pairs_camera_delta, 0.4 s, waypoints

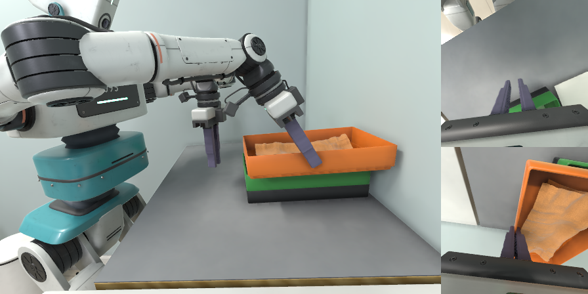R 200 27 492, 59 78 22, 4 -31 95, 3. L -19 43 688, 9 95 29, 37 -30 88, 20. Base. Camera 330, -9 -95 -29

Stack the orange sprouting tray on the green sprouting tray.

R: position x=+6 y=-20 z=+70 rotation rx=+1.4 ry=-0.1 rz=-0.8 grip=-3 | L: position x=+0 y=+0 z=+0 | base forward=+0 left=+0 turn_left=+0.0
